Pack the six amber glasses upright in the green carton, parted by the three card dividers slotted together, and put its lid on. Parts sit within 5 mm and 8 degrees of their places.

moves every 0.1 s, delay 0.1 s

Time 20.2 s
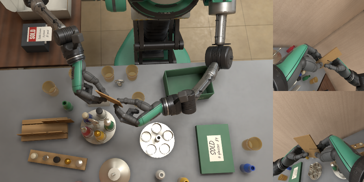C573 R478704305579547461455500411000t515541624i524555626m506553625r490543556l478542550e405715410 L491705299409501542542495591002t515462625i524444626m506445626r490460566l479461560e588748360

Lt500498499i500502499m500501499
Lt500493497i499503499m500503498r500500499l500500499
Lt501487495i498504498m499505497r500500497l501500497
Lt501485494i498506497m499507496
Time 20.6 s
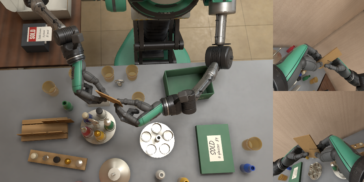C573 R478704305579547461455500411000t515541624i524555626m506553626r490543556l478542550e405715410 L491705299409501542542495591000t515461624i524446626m507447626r490460565l478461559e588748360

Lr500500497l501499497
Rt501511496i499494498m500495497 Li499507497r500500497l501500498
Rt500504499i500498499m500498499 Ll500500498
Rt500499500i500501500m500501500 Lr500500497l500500498
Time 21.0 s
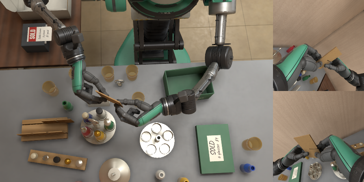C573 R478704305579547461455500411000t515541624i524555626m506553625r490543556l478542550e405715410 L491705299409501542542495591000t515460624i524446625m506447625r490460562l479460555e588748360

Rt500499500i500502500m500501500
Rt500498500i500502500m500502500 Lr500499497l500499498
Rt500498500i500503500m500502500
Rt500494500i500505500m500506500r500499501l500499501
